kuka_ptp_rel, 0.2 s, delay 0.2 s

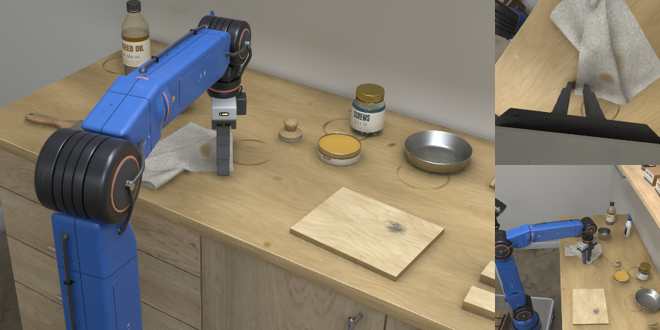R joints -23 -7 100 0 87 66, 701 110 13, 0 0 -100, 68 73 0, 28. Camera -310 -912 895, 62 59 -52, 69 -72 2

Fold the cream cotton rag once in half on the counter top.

PTP_REL {A1 -0.19, A2 0.42, A3 -0.52, A4 0.07, A5 0.13, A6 0.21}
GRIP(9.9)
